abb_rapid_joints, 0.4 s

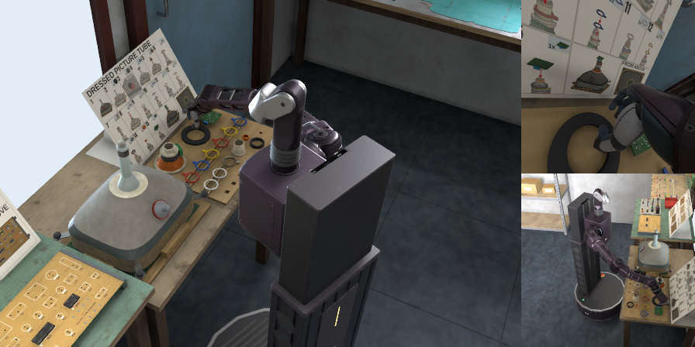R joints 73 27 -92 42 63 -40 53, 696 -234 731, 4 13 -99, 94 -34 0, 19, tips 14 17 90, 14 61 91, 5 37 63, -8 34 56, -18 33 50. Torso joints 562. Base. Camera -601 732 2067, 50 -51 -70, -69 -73 3
MoveAbsJ [73.2,26.8,-92.2,42.0,62.7,-40.3,52.9], vmax, fine, tool0;
g_MoveTo 19.3;
Set_thumb [13.9,17.0,90.2];
Set_index [13.8,61.1,91.2];
Set_middle [5.2,36.8,62.6];
Set_ring [-8.1,33.5,55.6];
Set_little [-17.8,33.1,50.2];
Set_torso [561.8];
Set_base [0.0,0.0,0.0];

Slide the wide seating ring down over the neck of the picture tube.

MoveAbsJ [70.5,23.7,-91.1,35.5,64.0,-37.1,49.5], vmax, fine, tool0;
g_MoveTo 19.6;
Set_thumb [14.0,17.0,90.5];
Set_index [13.6,61.2,91.3];
Set_middle [5.2,36.5,62.3];
Set_ring [-8.5,33.6,55.3];
Set_little [-17.1,33.2,49.8];
Set_base [0.2,0.0,0.0];
